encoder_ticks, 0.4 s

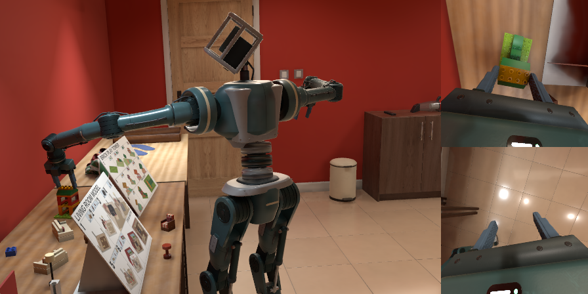R joints 53 92 -48 71 -83 75 -21, 407 -663 276, 35 0 -94, -1 -100 -1, 76. L joints 71 74 -89 45 -62 71 -80, 438 638 130, 23 -23 -95, -69 -72 1, 63. Torso joints 462. Base. Camera -1413 1050 672, 82 -53 -22, -55 -84 -4
2649,3096,1500,2855,1107,2907,1812,76,2859,2888,1038,2557,1340,2851,1140,63,462,0,0,2048

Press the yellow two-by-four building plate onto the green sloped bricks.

2649,3096,1499,2855,1107,2906,1812,76,2866,2889,1037,2560,1331,2857,1147,76,463,0,0,2048
